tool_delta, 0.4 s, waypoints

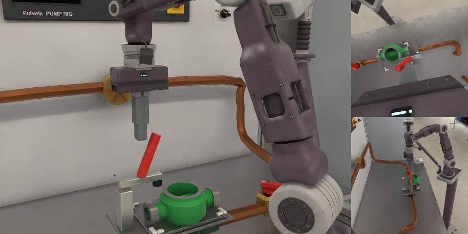R -75 222 728, 0 100 0, -88 0 -48, 0. Camera 1370, 0 25 97, 100 0 0

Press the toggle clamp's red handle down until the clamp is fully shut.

R500487507501500500500
